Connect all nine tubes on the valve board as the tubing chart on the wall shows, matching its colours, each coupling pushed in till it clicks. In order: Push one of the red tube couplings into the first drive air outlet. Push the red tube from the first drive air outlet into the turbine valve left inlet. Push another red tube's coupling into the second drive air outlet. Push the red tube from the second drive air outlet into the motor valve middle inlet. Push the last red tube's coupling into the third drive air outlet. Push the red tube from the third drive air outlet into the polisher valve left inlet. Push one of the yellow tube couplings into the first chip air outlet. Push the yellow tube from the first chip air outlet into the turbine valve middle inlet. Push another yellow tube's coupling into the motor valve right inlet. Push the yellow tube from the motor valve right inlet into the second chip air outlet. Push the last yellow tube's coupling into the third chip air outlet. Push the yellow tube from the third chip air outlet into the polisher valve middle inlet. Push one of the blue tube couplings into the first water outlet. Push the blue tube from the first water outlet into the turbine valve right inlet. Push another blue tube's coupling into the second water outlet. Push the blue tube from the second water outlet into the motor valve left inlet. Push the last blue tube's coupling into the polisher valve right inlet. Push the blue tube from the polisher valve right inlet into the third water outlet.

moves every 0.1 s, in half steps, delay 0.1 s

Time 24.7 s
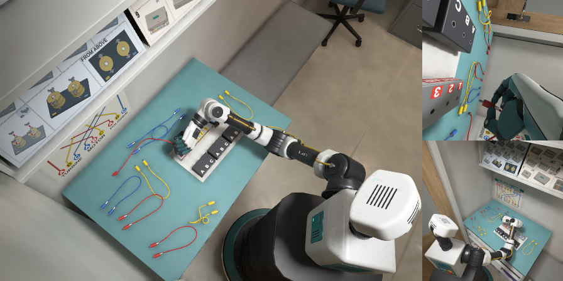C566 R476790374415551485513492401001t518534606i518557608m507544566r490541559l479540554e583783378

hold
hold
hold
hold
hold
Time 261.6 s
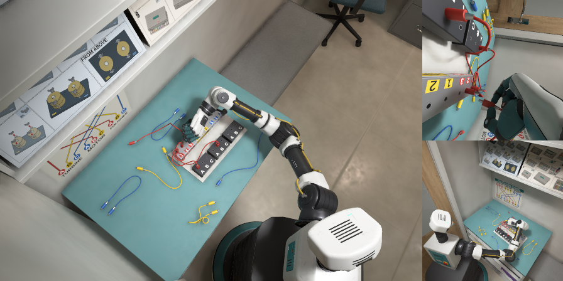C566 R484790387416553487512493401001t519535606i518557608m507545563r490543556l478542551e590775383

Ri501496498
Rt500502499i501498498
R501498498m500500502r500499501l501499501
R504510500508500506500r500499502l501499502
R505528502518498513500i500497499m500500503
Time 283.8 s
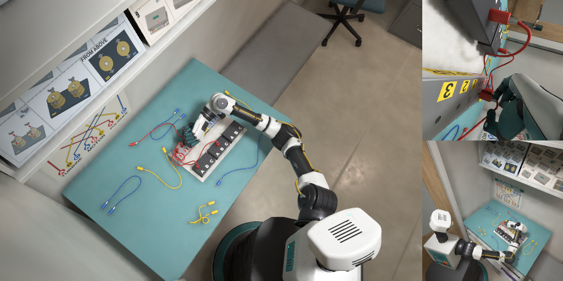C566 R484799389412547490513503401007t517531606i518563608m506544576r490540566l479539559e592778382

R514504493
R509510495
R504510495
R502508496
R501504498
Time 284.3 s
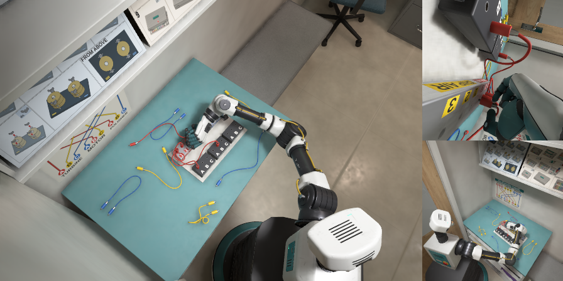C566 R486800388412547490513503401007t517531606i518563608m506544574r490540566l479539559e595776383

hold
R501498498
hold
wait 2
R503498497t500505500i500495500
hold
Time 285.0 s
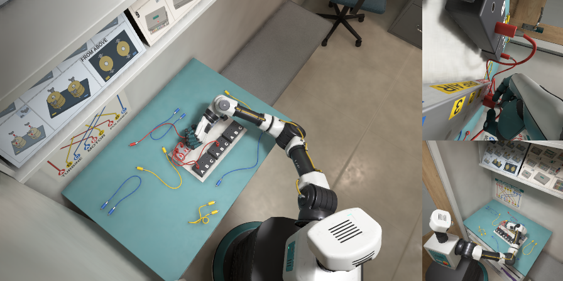C566 R486802388412547490513503401007t517531606i518563608m506544574r490540566l479539559e595777383

Ri500495500
Rt500499500i500499500
Rt501507496i502491495m500500498r500501499l500501499
Rt503517489i504483488m500500497r500500497l501500498
Rt503523484i505478483m500500497l501500497
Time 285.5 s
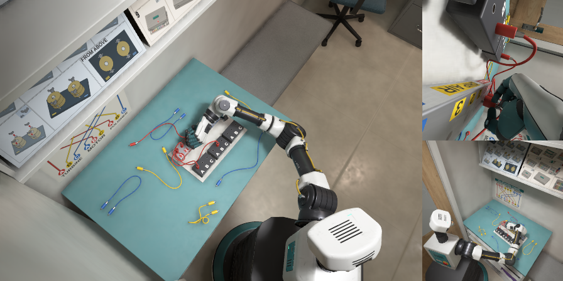C566 R486802388412547490513503401001t517535606i519558608m506544573r490540565l478539559e595777383

Rt503522485m500500497r500500497l501501497
Rt503520487i505479486m500500497r500500497l501501497
Rt503516490i504483489m500500497r500500497
Rt502511493i503486492m500500497r500500497l500500498
Rt502510494i503488493m500500497r500500497l500500498
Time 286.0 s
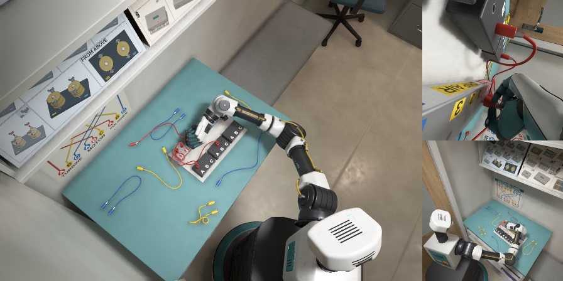C566 R486802388412547490513503401000t517536606i518558608m507544568r490540560l479540555e595777383

R501498498m500500497l500500498
R501500498t501512494i502486492m500500497r500501498l500501498
R501504503t501514492i498483489m500500497
R502506505t502517490i498481487m500501498l500501499
R501508503t505519488i503480485r499501499l500501499
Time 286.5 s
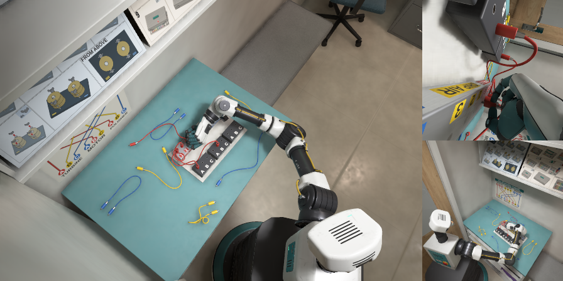C566 R487802388412547490513503401000t516536606i519558609m507544564r491541557l479541552e595777383

R499512502t505521486i504478483m500501499
R500516504t506523484i506476481r499501499
R500518504i506476481r500502499
R501520507
R503520508t506523484
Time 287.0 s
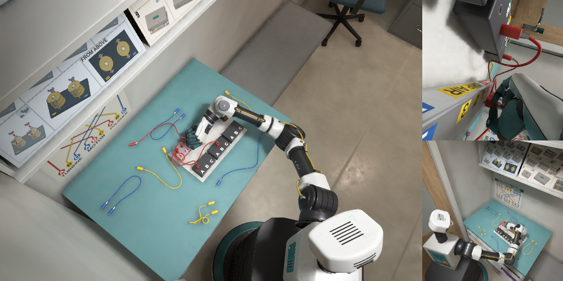C566 R486803388412546490513503401000t515537605i518558608m507545563r490543556l478542551e594778382

hold
hold
R498512504
hold
hold
hold
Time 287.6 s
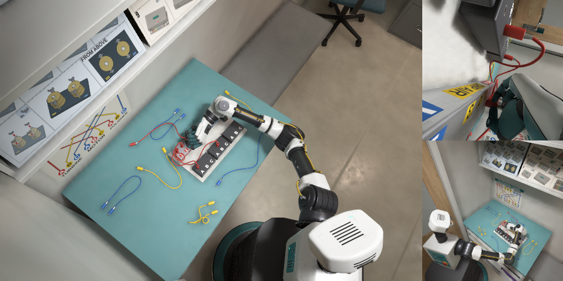C566 R486804388412546489513503401000t515537605i518559608m507545563r490543556l478542551e594779382

hold
R500514504
R502516505
R500516504
R498516504
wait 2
R498506504t504517489i504480487
R498498504t501506497i501492497
R498496504t500499500i500501500
R502494505t500496501i500503500
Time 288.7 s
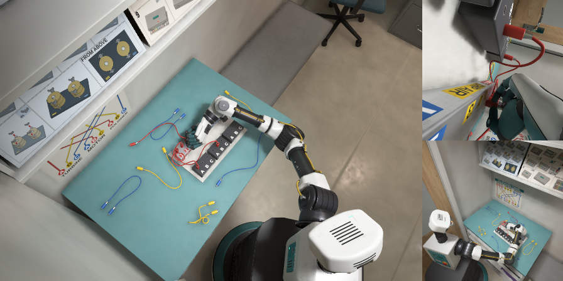C566 R486804388412547489513503401000t515537605i518559609m507545563r490543556l478542551e594779382

R522486510t500494501i500505500
R544478520t500491501i499507499m500499505r500498504l500498504
R562468546t501493500i499506498m500498507r500499503l500499503
R568460568500502500500i499503498m500499508r500498507l501498506
R549448575493512492500t502498500i500500499m500500506r500500504
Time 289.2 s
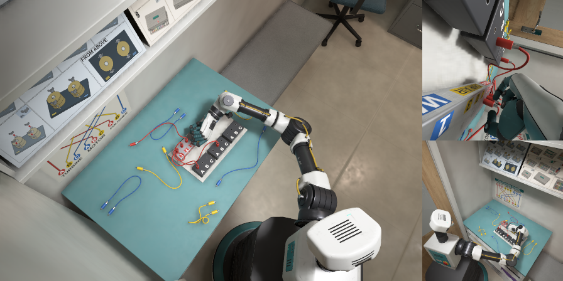C566 R493801393412547490513503401012t515529606i517567608m507544567r490542559l478540554e601770386

R521440565483522484500i500499500m500500505r500500504l500500503
R487440551473536477500r500500502l500500502
R465446543466544473500r500500502l500500502
R451452535461550471500
R446458526460550473500r500499501
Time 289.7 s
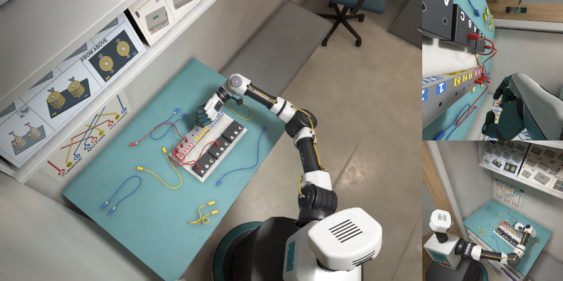C566 R497789410419558500490487401013t517527606i517568607m507543574r490541564l479539558e600762389

R443468518460550473500r500499501
R440478512460552473500
R437486504459552475500
R435492497460554477500
R436500491462554478500
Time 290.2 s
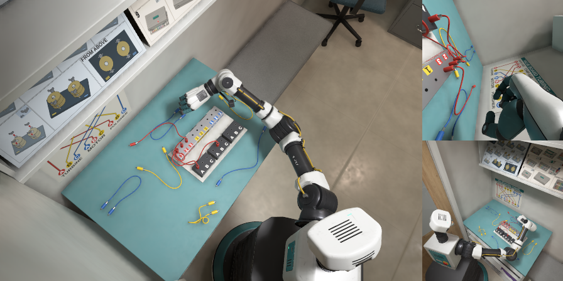C566 R483783415438578507445463425013t517527606i517568607m507543574r490540566l479539559e586770385

R436506486461554480500
R437510484460554482500
R439510483459554484500
R443514480459554484500
R445518477460556486500
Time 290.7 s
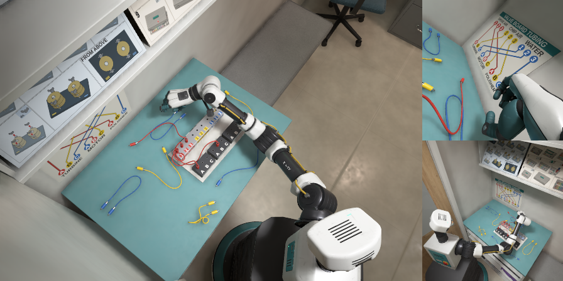C566 R467786413455589501414457473013t517527606i517568607m507543574r490540566l479539559e571778377

R446522473459558488500
R448524470461558489500
R449524468463558490500
R450528464464560492500
R453530463466560493500
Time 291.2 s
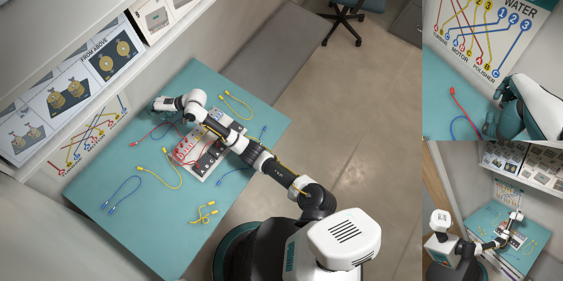C566 R454792407463592488410468530013t517527606i517568607m507543574r490540566l479539559e556785364

R457534460467562496500
R459536459467562496500
R464538459468562498500
R468534459473558501500
R472534461477554503500
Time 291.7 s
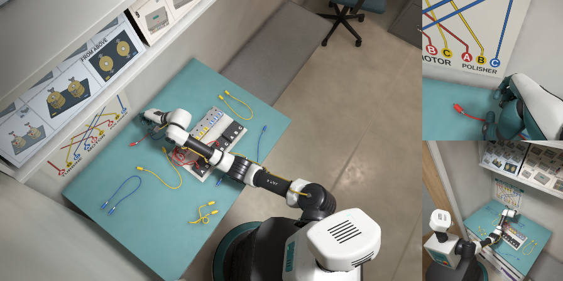C566 R443800398458588481439488578013t517527606i517568607m507543574r490540566l479539559e544788348

R476526465481544502500
R483518470486534502500
R493508481493520501500
hold
hold
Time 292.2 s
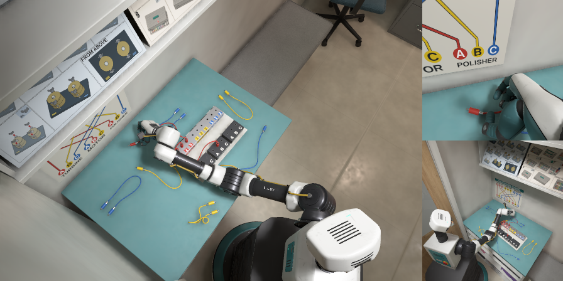C566 R437807390450585484469500595013t517527606i517568607m507543574r490540566l479539559e538789337

hold
hold
R478518490501488503500
R458538481501478503500
R458548481500482500500
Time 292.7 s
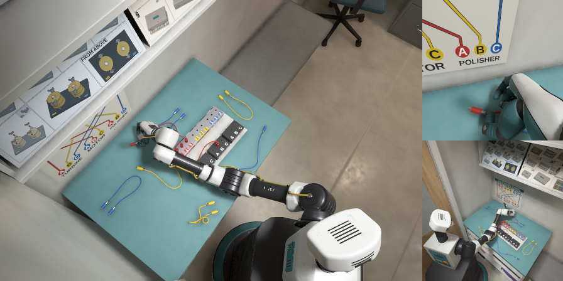C566 R435809389450585482465500594013t517527606i517568607m507543574r490540566l479539559e537788337

R474540486
R489528491
R498516495
R501508498
R503504499
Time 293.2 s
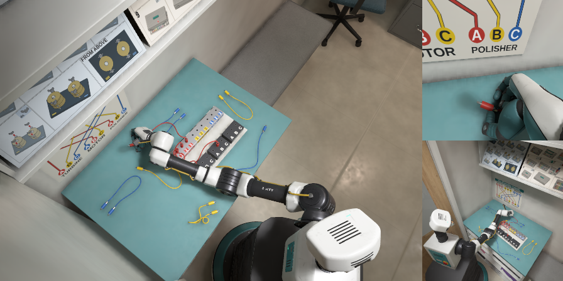C566 R429818387451585479460500592013t517527606i517568607m507543574r490540566l479539559e534784335

hold
Rl500500501
R502502496
hold
Rl500500501
Rt500502500i500498500
Rt500505500i500495500
hold
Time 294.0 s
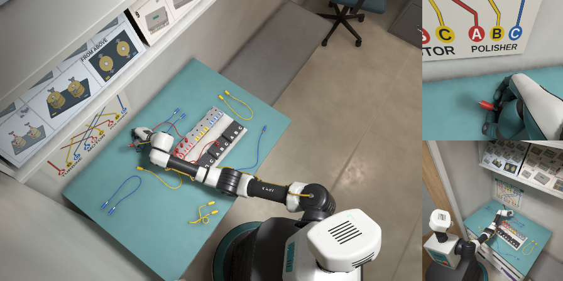C566 R430818387452585480460500592013t517527606i517567607m507543574r490540566l479539560e534784335

Ri500495500
Ri501495500
Rt500501500i501495500
Rt500496500i501495500
Ri500495500
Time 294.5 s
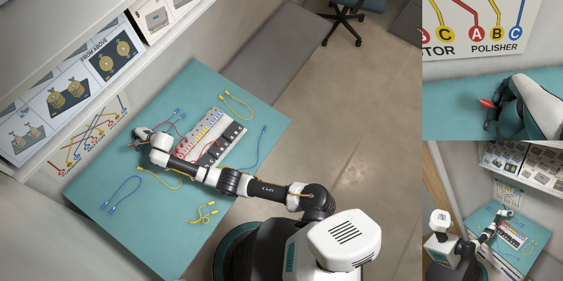C566 R430818387452585480460500592005t517532606i518560608m507543574r490540566l479539560e534784335

Ri500495500
Ri500495500
Ri501495500
Rt500501500i500499499
Rt500504499i500497498m500500499l500500499
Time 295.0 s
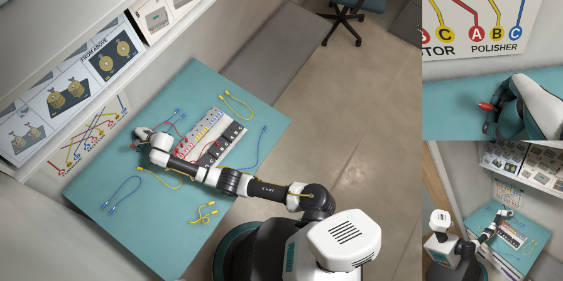C566 R430818387452585480460499592005t517528606i519553608m507543574r490540566l479539560e534784335

Rt501507499i501495497m500500497r500500497l500500497
Rt501507498i501494497l501500497
Rt500506497i501493496m500500497r500500497
Rt500506497i502492496m500500497r500500497l501501497
Rm500500497
